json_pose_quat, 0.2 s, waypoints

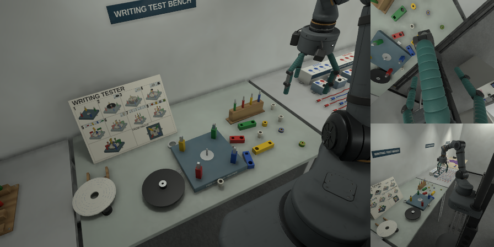R 420 -325 338, 0 0 -100, 0 -100 0, 128. Base. Camera -23 297 786, 70 -27 -66, -42 -90 -7
{"arm": {"position": [0.420, -0.325, 0.338], "rotation": [0.000, -1.000, 0.001, 0.000], "gripper": 0.128}, "base": [0.000, 0.000, 0.000]}

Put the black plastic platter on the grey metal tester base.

{"arm": {"position": [0.424, -0.296, 0.347], "gripper": 0.088}}
